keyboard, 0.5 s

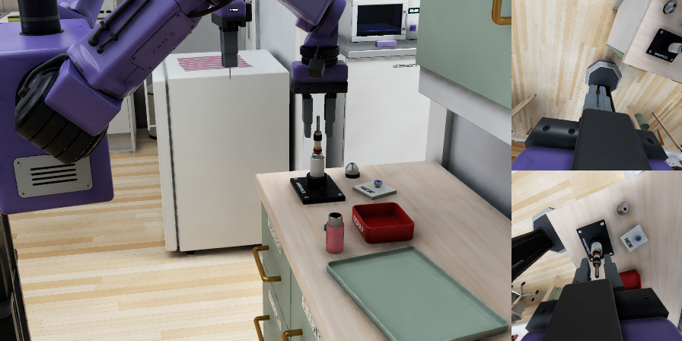R 109 343 1085, 0 100 0, 100 0 2, 28. L -58 251 1272, 0 100 0, 29 0 -96, 5. Base. Camera 467, -1 36 93, 100 2 0

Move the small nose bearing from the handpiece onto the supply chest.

R> f1 x28 L> x5
